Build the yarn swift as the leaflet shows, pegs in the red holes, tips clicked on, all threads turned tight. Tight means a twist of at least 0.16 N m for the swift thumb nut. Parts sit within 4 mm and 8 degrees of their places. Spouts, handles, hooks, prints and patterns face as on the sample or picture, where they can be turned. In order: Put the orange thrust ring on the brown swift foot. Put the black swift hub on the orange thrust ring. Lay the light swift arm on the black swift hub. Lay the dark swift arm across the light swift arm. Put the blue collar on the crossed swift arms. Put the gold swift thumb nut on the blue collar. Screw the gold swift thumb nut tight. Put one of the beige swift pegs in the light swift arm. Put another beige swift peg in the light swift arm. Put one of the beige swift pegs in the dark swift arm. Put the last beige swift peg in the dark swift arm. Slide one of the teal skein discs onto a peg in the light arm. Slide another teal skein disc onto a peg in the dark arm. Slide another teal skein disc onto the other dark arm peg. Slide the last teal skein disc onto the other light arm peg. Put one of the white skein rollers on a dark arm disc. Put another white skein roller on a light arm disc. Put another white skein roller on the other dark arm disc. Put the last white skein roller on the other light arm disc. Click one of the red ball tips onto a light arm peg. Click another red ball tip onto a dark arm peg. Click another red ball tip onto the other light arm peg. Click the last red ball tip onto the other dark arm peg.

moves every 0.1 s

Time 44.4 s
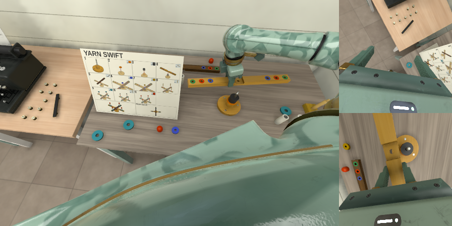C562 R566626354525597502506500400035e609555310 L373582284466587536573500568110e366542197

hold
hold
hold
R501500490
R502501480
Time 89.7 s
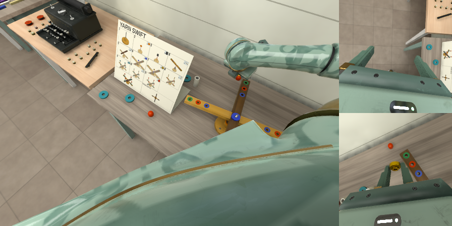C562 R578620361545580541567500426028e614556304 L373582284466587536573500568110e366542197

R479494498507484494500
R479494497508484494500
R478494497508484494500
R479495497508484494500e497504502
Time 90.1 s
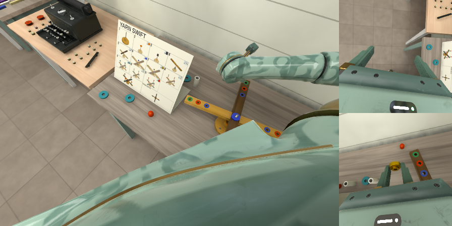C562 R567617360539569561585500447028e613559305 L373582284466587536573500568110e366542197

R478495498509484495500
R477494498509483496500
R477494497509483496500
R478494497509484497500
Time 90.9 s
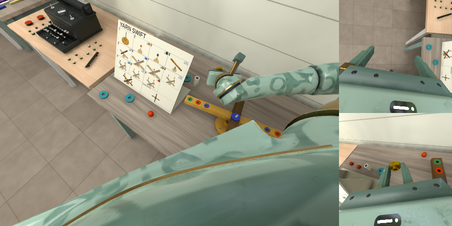C562 R552614358515550586599500483028e612563304 L373582284466587536573500568110e366542197

R500499500500500500500
hold
hold
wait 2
B499500497
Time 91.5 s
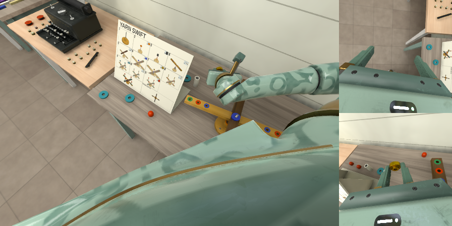C562 R552613358515550585598500482028e612563304 L373582284466587536573500568110e366542197

B498502489
B495504478
B492506467
B489508456
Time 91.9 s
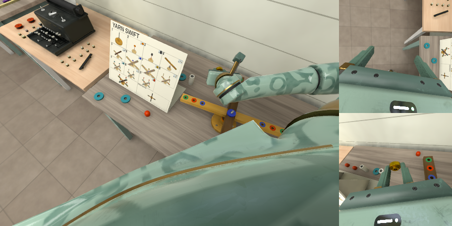C562 R552614358515550585598500482028e612563304 L373582284466587536573500568110e366542197

B488511446
B486512438
B484513431
B483514427
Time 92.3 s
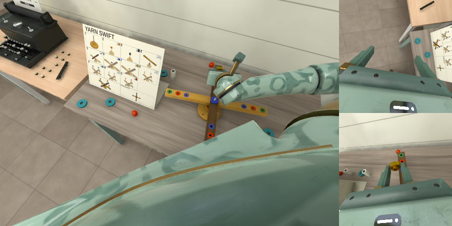C562 R552613358515550585598500482028e614562300 L373582284466587536573500568110e365542200

B482516422
B482516421
B483515423
B483514425
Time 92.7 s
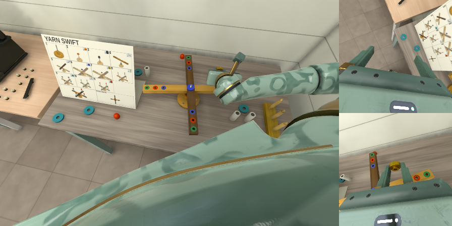C562 R552613358515550585598500483028e612562304 L373582285466587536573500568110e366542198

B484514428
B485513434
B487511442
B489509451
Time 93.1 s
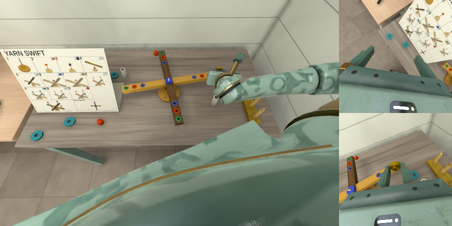C562 R552613358515550585598500483028e612562304 L373582285466587536573500568110e366542198

B491507460
B493505471
B496503483
hold
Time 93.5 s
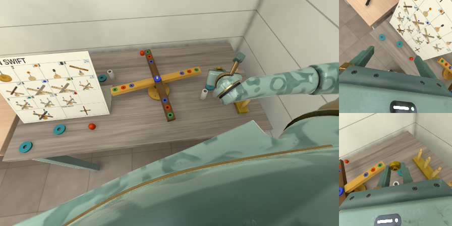C562 R552613358515550585598500482028e612562304 L373582285466587536573500568110e366542198

hold
hold
hold
hold
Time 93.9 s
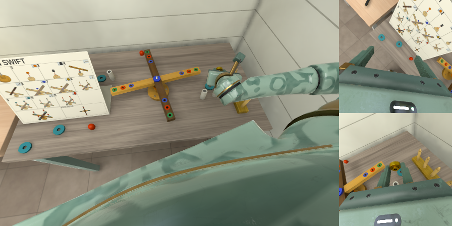C562 R552613358515550585598500482028e612563304 L373582284466587536573500568110e366542197

R503511495
R506524490
R508536484
R510543481500501500500
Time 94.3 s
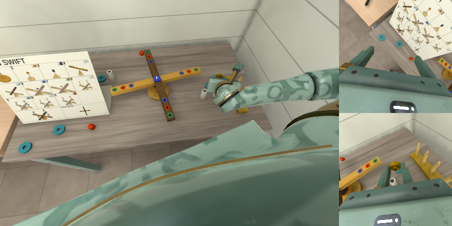C562 R554623354515550585598500482028e612566302 L373582284466587536573500568110e366542197

R511547479
R511549479
R511548479
R511544480
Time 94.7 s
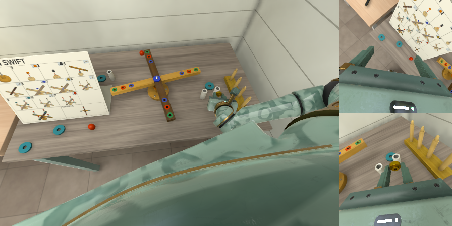C562 R559643346516549585598500482028e609575299 L373582284466587536573500568110e366542197

R509537483499501500500e492516495
R507528488e493512498
R503515493
hold
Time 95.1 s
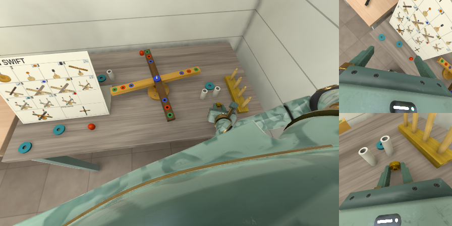C562 R562656340517550585598500481028e607580297 L373582284466587536573500568110e366542197

hold
hold
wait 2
R501500501
hold
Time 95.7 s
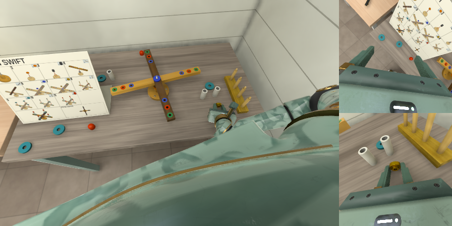C562 R562656340517550585598500481028e607580297 L373582284466587536573500568110e366542197

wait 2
R500500500
R500502500
R500504500
R500505499
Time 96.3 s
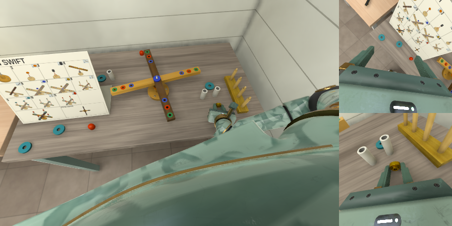C562 R562657341517550585598500481028e606581297 L373582284466587536573500568110e366542197

R500504499
R500504499
R500505500
R500505500
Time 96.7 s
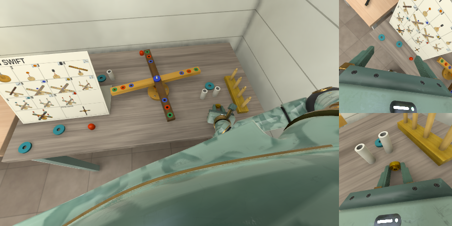C562 R562659340517550585598500481028e605582297 L373582284466587536573500568110e366542197

R500503500
R500501499
hold
hold
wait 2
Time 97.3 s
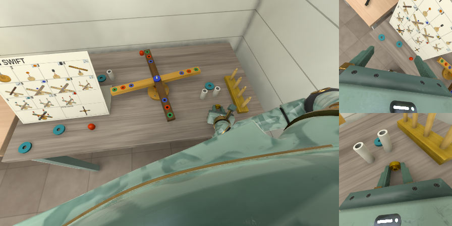C562 R562660340517550585598500481028e605582296 L373582284466587536573500568110e366542197

R500500500500500500522
R500499500
hold
R500499500499500501500
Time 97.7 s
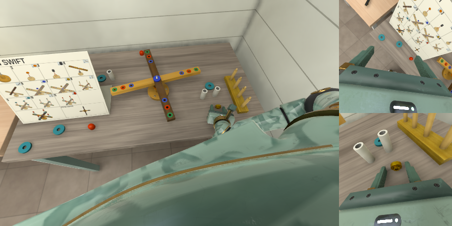C562 R562660340517550585598500481050e605582296 L373582284466587536573500568110e366542197

R500498500492500502500
R500497500485500503500
R501496501482500504500
R501496501481500504500
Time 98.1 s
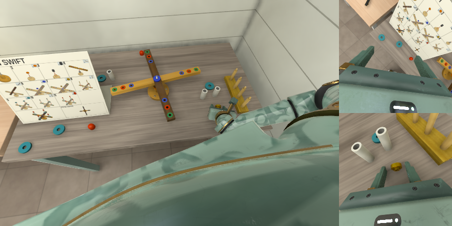C562 R562659340515562577598500481050e609575299 L373582284466587536573500568110e366542197

R500496500481500503500
R499496500481500504500
R500496500482500504500
R501496500481499504500
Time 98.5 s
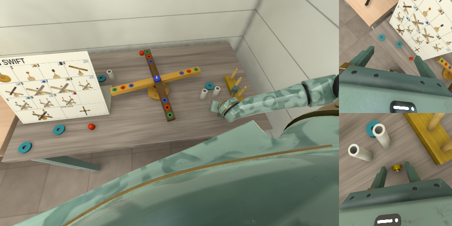C562 R562657341511584554598500480050e612566302 L373582284466587536573500568110e366542197

R500497500481499504500
R500498501481500504500
R500499501481500503500
R500499500481500503500
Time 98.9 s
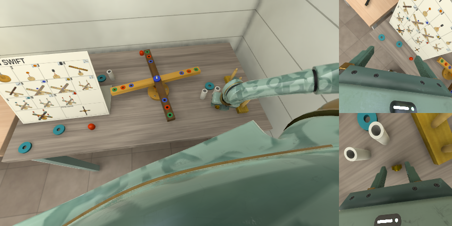C562 R562656341505596528598500481050e613560304 L373582284466587536573500568110e366542197

R500500500481500504500
R500500500481500504500
R500500500481500504500
R500499499481500503500
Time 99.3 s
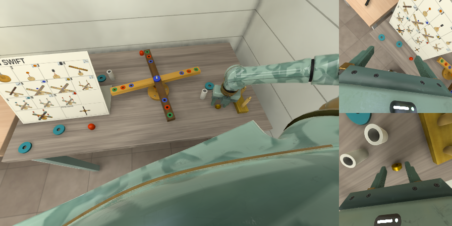C562 R562657341500600501598500481050e611559307 L373582284466587536573500568110e366542197

R500499499481500503500
R500500500481500504500
R500500500481500504500
R500499500481500504500
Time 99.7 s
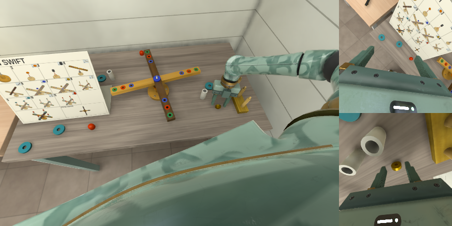C562 R562656341494596473598500481050e605562312 L373582284466587536573500568110e366542197

R500499500481500503500
R500499500483500503500
R499500499489500502500
hold
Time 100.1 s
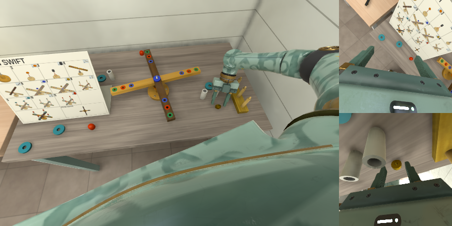C562 R562656341490587451598500481050e597567316 L373582284466587536573500568110e366542197

hold
hold
hold
hold
R502503499
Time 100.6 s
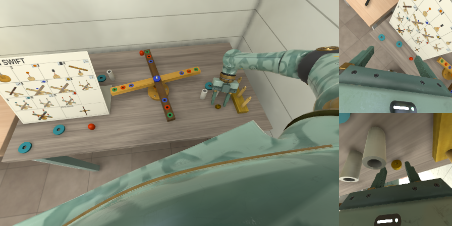C562 R562656341490587451598500481050e596567316 L373582284466587536573500568110e366542197

R503506497
R502507497e498500501
R501505499
R500503501
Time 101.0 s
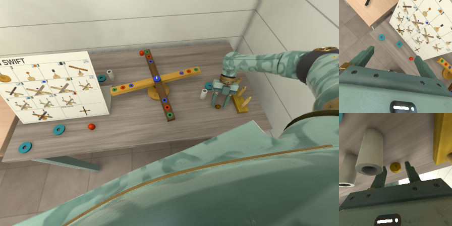C562 R562659341490587451598500481050e595568316 L373582284466587536573500568110e366542197

R500501500
hold
R500499499500500500460
R500500499500500500460
